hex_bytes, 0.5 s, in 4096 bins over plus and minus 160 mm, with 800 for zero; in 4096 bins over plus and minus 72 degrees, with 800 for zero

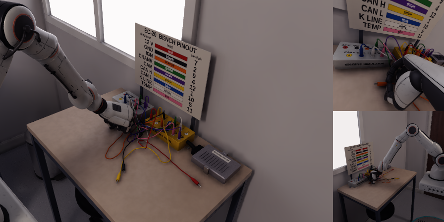R -160 780 986, -6 95 30, 98 -1 21, 0, tips 20 58 153, 31 74 155, 9 62 96, -14 59 85, -30 57 77. Base. Camera 778, 4 57 82, 100 -6 0

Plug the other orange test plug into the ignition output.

8587FC7AC800800800F387F575B8347E08BE8407F78008568027EC83D7F67F583C800800800
